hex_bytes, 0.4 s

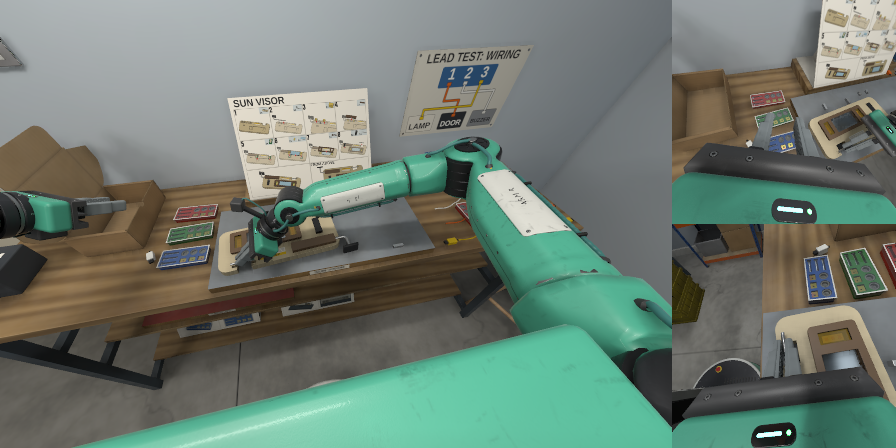R -240 493 322, -69 69 -21, -28 1 96, 4. L -458 319 340, 18 59 79, 97 1 -23, 30. Base. Head -12 48. Camera 559, 0 74 67, 100 0 0

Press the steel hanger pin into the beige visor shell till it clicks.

7AE7F78298168097A8FFF800800800800800800BA5800800800800800
